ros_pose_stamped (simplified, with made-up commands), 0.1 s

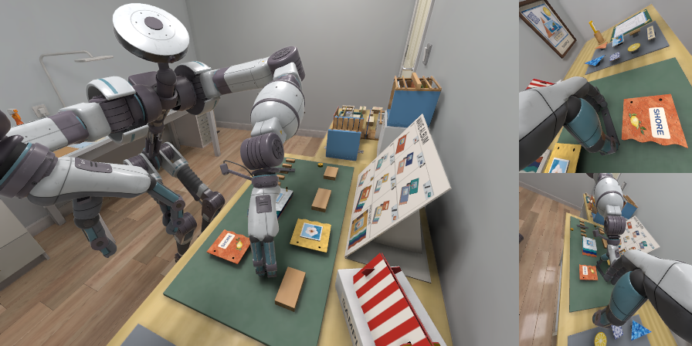R 697 -452 224, -1 0 -100, 34 94 -1, 77, tips 21 9 153, 30 107 155, 6 107 154. L 795 -249 29, 0 0 -100, -65 76 0, 77, tips 21 -10 154, 30 -107 155, 6 -106 155. Camera 1048 -542 506, -54 65 -53, 80 60 -7
right_pose: {position: {x: 0.6968, y: -0.4523, z: 0.2241}, orientation: {x: -0.172, y: -0.985, z: 0.003, w: 0.006}}
right_gripper: {position: 0.0770}
right_thumb: {thumb_x: 0.0212, thumb_y: 0.0094, thumb_z: 0.1535}
right_index: {index_x: 0.0297, index_y: 0.1067, index_z: 0.1546}
right_middle: {middle_x: 0.0056, middle_y: 0.1069, middle_z: 0.1543}
left_pose: {position: {x: 0.7953, y: -0.2488, z: 0.0295}, orientation: {x: 0.346, y: -0.938, z: -0.001, w: 0.002}}
left_gripper: {position: 0.0765}
left_thumb: {thumb_x: 0.0213, thumb_y: -0.0095, thumb_z: 0.1537}
left_index: {index_x: 0.0298, index_y: -0.1065, index_z: 0.1547}
left_middle: {middle_x: 0.0057, middle_y: -0.1064, middle_z: 0.1548}

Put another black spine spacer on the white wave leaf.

right_pose: {position: {x: 0.6975, y: -0.4525, z: 0.2234}, orientation: {x: -0.172, y: -0.985, z: 0.003, w: 0.006}}
right_gripper: {position: 0.0773}
right_thumb: {thumb_x: 0.0212, thumb_y: 0.0091, thumb_z: 0.1535}
right_index: {index_x: 0.0298, index_y: 0.1062, index_z: 0.1547}
right_middle: {middle_x: 0.0056, middle_y: 0.1071, middle_z: 0.1543}
left_pose: {position: {x: 0.7955, y: -0.2489, z: 0.0268}, orientation: {x: 0.345, y: -0.939, z: 0.001, w: 0.002}}
left_gripper: {position: 0.0675}
left_thumb: {thumb_x: 0.0213, thumb_y: -0.0146, thumb_z: 0.1536}
left_index: {index_x: 0.0298, index_y: -0.1000, index_z: 0.1547}
left_middle: {middle_x: 0.0057, middle_y: -0.0994, middle_z: 0.1549}
